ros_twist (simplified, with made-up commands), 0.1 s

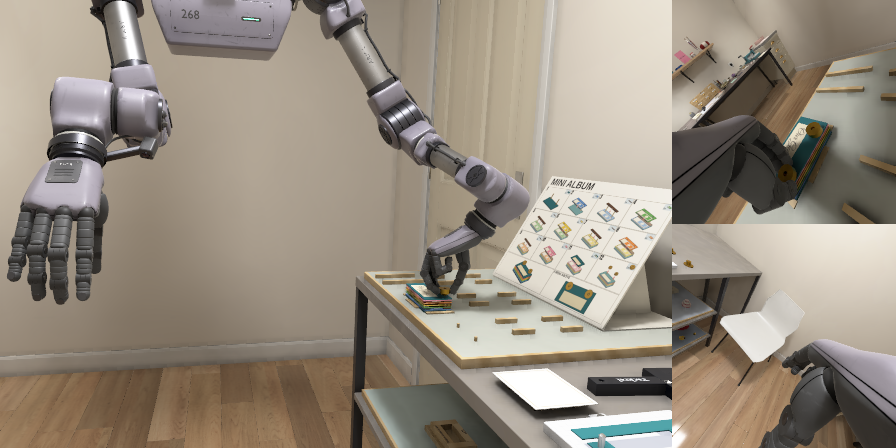R 607 -172 992, 0 0 -100, 100 0 0, 96, tips 15 -12 123, 26 105 124, 5 106 125, -16 106 122, -40 102 103. L 269 444 863, 2 0 -100, 51 86 1, 17, tips 14 -31 123, 22 -63 125, 5 -63 125, -12 -43 56, -28 -40 51. Base. Camera 1258 -31 1154, -96 23 -15, 23 97 3

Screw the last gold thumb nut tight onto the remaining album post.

right_twist: {linear: {x: 0.000, y: 0.000, z: 0.000}, angular: {x: 0.00, y: 0.00, z: 0.00}}
right_gripper: {position: 0.096}
right_thumb: {thumb_x: 0.000, thumb_y: 0.000, thumb_z: 0.000}
right_index: {index_x: 0.000, index_y: 0.000, index_z: 0.000}
right_middle: {middle_x: 0.000, middle_y: 0.000, middle_z: 0.000}
right_ring: {ring_x: 0.000, ring_y: 0.000, ring_z: 0.000}
right_little: {little_x: 0.000, little_y: 0.000, little_z: 0.000}
left_twist: {linear: {x: 0.003, y: -0.003, z: 0.000}, angular: {x: -0.01, y: 0.03, z: -0.22}}
left_gripper: {position: 0.002}
left_thumb: {thumb_x: 0.000, thumb_y: 0.000, thumb_z: 0.000}
left_index: {index_x: 0.000, index_y: 0.000, index_z: 0.000}
left_middle: {middle_x: 0.000, middle_y: 0.000, middle_z: 0.000}
left_ring: {ring_x: 0.000, ring_y: 0.000, ring_z: 0.000}
left_little: {little_x: 0.000, little_y: 0.000, little_z: 0.000}
cmd_vel: {linear: {x: 0.000, y: 0.000}, angular: {z: 0.00}}
